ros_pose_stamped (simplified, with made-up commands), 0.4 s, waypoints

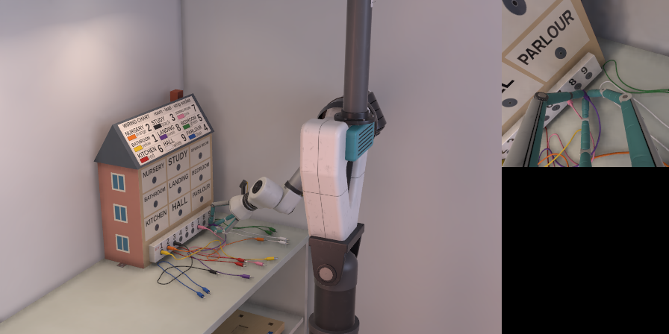R 600 -503 37, 77 -22 -60, -64 -26 -72, 7, tips 0 -10 198, 9 6 199, -8 5 199. Base. Camera -472 1439 1011, 41 -85 -33, -90 -43 -1
pose: {position: {x: 0.6001, y: -0.5030, z: 0.0373}, orientation: {x: -0.680, y: 0.580, z: -0.408, w: 0.184}}
gripper: {position: 0.0069}
thumb: {thumb_x: 0.0000, thumb_y: -0.0097, thumb_z: 0.1979}
index: {index_x: 0.0086, index_y: 0.0056, index_z: 0.1989}
middle: {middle_x: -0.0083, middle_y: 0.0050, middle_z: 0.1987}
base: {forward: 0.0000, left: 0.0000, turn_left: 0.000}

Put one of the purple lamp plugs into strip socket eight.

pose: {position: {x: 0.6156, y: -0.5036, z: 0.0386}, orientation: {x: -0.677, y: 0.582, z: -0.410, w: 0.188}}
gripper: {position: 0.0068}
thumb: {thumb_x: 0.0000, thumb_y: 0.0023, thumb_z: 0.1929}
index: {index_x: -0.0123, index_y: -0.0074, index_z: 0.1900}
middle: {middle_x: 0.0118, middle_y: -0.0069, middle_z: 0.1897}
base: {forward: 0.0001, left: -0.0003, turn_left: 0.000}
